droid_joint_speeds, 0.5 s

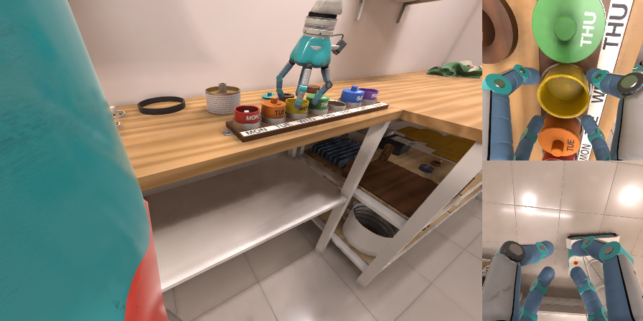R joints 47 129 -74 109 117 -62 -141, 241 -620 103, 1 1 -100, -65 76 0, 30, tips 0 -22 123, 22 0 123, 0 21 123, -22 0 123. L joints 84 65 -85 91 -89 82 -9, 512 347 60, 2 14 -99, 62 -78 -10, 67, tips 0 41 123, 40 0 123, 0 -40 123, -40 0 123. Torso joints 423. Base. Head 54 34. Camera 129 71 173, 49 66 -56, 80 -59 0

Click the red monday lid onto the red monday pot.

[0.00, 0.00, 0.00, 0.00, 0.00, 0.00, 0.00, 0.76, 0.000, 0.000, 0.000, 0.000, 0.000, 0.000, 0.000, 0.000, 0.000, 0.000, 0.000, 0.000, 0.20, -0.28, 0.08, -0.17, 0.16, 0.14, -0.06, 0.46, 0.000, 0.000, 0.000, 0.000, 0.000, 0.000, 0.000, 0.000, 0.000, 0.000, 0.000, 0.000, 0.000, 0.000, 0.000, 0.000, 0.00, 0.00]
